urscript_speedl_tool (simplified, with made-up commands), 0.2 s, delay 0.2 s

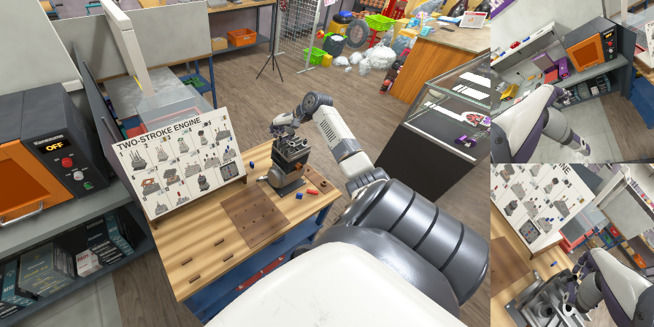R 137 574 664, 1 100 0, -79 1 61, 9, tips 17 30 106, 17 65 108, 6 43 74, -10 41 66, -21 39 59. L -575 301 -156, 12 98 12, 70 0 -71, 96, tips 15 12 123, 21 -106 124, 4 -106 125, -13 -107 122, -28 -104 102. Base. Head -44 47. Camera 816, 0 73 68, 100 0 0

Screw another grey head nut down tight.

right: speedl(in_tool([0.000, -0.002, 0.000, 0.01, 0.00, -0.04]), a=5)
right: rq_move(229)
right: set_thumb([0.000, 0.000, 0.000])
right: set_index([0.000, 0.000, 0.000])
right: set_middle([0.000, 0.000, 0.000])
right: set_ring([0.000, 0.000, 0.000])
right: set_little([0.000, 0.000, 0.000])
left: speedl(in_tool([0.000, 0.000, 0.000, 0.00, 0.00, 0.00]), a=5)
left: rq_move(0)
left: set_thumb([0.000, 0.000, 0.000])
left: set_index([0.000, 0.000, 0.000])
left: set_middle([0.000, 0.000, 0.000])
left: set_ring([0.000, 0.000, 0.000])
left: set_little([0.000, 0.000, 0.000])
set_base([0.000, 0.000, 0.00])
set_head([0.00, 0.00])
